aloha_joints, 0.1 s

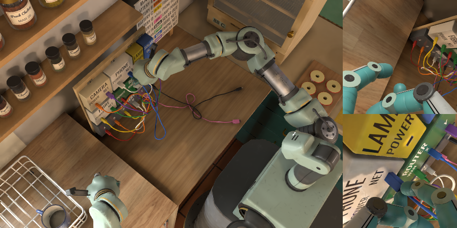R joints 112 12 -101 78 106 -88 -86, 666 -20 289, 57 0 -82, -82 -2 -57, 16, tips 0 29 102, 8 5 146, -7 5 145. L joints 81 75 -52 120 -120 95 -7, 486 338 297, 58 -27 -77, 70 -31 64, 29, tips 0 -29 102, 17 -9 146, -17 -9 146. Torso joints 386. Base. Camera 148 435 1333, 27 -36 -89, -77 -64 2
[1.420, 1.305, -0.904, 2.102, -2.089, 1.665, -0.122, 0.20, 0.000, -0.029, 0.102, 0.017, -0.009, 0.146, -0.017, -0.009, 0.146, 1.952, 0.201, -1.760, 1.359, 1.848, -1.539, -1.503, 0.11, 0.000, 0.029, 0.102, 0.008, 0.005, 0.146, -0.007, 0.005, 0.145, 0.386, 0.000, 0.000, 0.000]

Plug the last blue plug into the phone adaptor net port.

[1.421, 1.308, -0.903, 2.106, -2.088, 1.665, -0.120, 0.20, 0.000, -0.029, 0.102, 0.016, -0.009, 0.146, -0.017, -0.010, 0.146, 1.953, 0.207, -1.764, 1.374, 1.841, -1.535, -1.493, 0.00, 0.000, 0.029, 0.102, -0.001, 0.003, 0.141, 0.002, 0.004, 0.141, 0.386, 0.000, 0.000, 0.000]
